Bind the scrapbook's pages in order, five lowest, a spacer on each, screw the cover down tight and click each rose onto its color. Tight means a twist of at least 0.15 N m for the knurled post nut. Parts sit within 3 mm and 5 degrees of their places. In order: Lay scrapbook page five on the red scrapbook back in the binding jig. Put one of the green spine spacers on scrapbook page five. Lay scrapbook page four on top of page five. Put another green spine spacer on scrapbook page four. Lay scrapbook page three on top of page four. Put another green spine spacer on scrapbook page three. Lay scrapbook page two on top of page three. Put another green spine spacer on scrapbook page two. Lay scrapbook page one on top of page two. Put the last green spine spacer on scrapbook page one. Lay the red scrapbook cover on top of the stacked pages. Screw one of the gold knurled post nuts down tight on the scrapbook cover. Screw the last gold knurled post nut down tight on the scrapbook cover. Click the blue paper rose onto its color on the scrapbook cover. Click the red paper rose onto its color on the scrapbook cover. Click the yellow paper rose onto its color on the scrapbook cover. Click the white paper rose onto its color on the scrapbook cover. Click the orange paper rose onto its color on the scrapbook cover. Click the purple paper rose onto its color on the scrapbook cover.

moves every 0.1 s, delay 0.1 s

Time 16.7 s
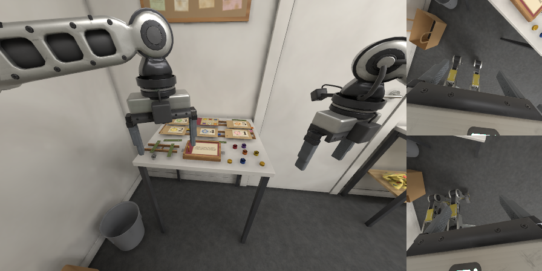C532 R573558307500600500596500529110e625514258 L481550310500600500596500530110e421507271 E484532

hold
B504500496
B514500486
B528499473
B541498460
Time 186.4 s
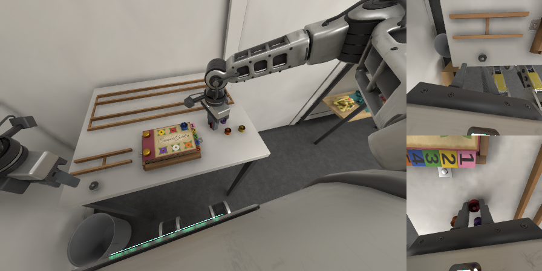C555 R511603331500600500450500587023e576520318 L416586268500600500600500502034e375526210 E483555

R500498500
R500490500
R500480500
R500469500
R498463499e504480496
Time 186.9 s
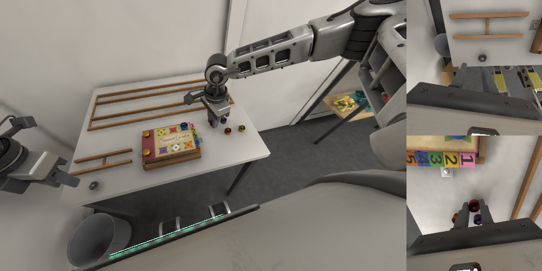C555 R511599331500600500450500587023e577518317 L416586268500600500600500502034e375526209 E483555

R487466494e493480499
R473474489
R462484485
R456492483
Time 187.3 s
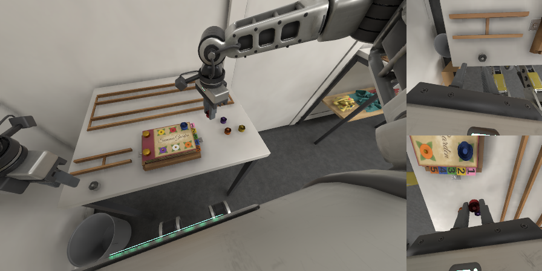C555 R505585328500600500450500587023e573510317 L416586268500600500600500502034e375526210 E483555

R454495482
R456496482
R462496484
R468497487
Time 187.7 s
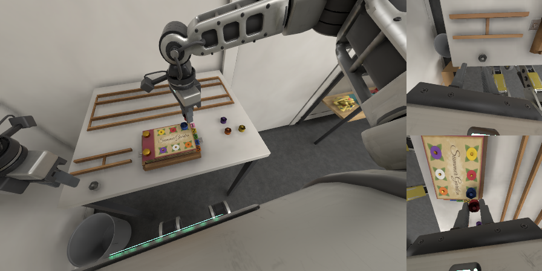C555 R486582320501600500450500587023e556509319 L416586268500600500600500502034e375526210 E483555

R477498491
R485499495
R493499498
hold
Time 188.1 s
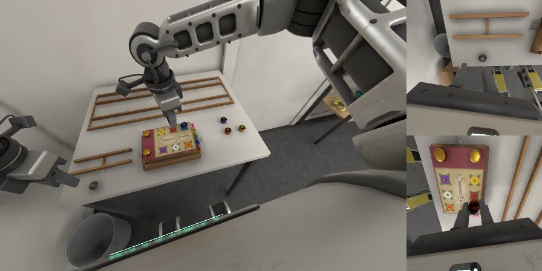C555 R476581316501600500450500587023e546509319 L416586268500600500600500502034e375526210 E483555

hold
hold
hold
R500509500
R500518500
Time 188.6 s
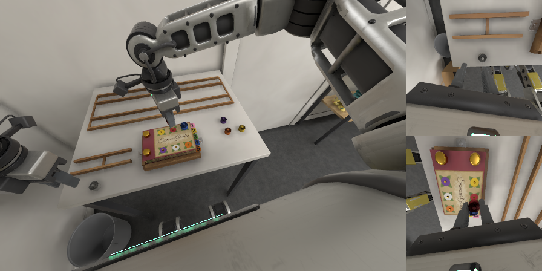C555 R475581316500600500450500587023e545509319 L416586268500600500600500502034e375526210 E483555

R500520500
R500517500
R500513500
R500509500
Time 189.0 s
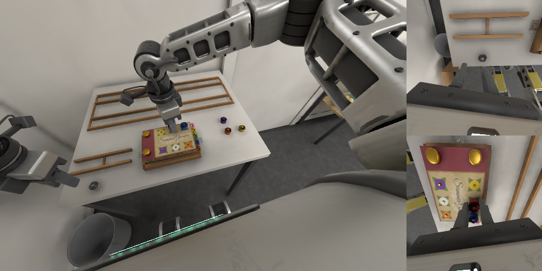C555 R475589316500600500450500587023e544513319 L416586268500600500600500502034e375526210 E483555

R500506500
R500506500
hold
hold
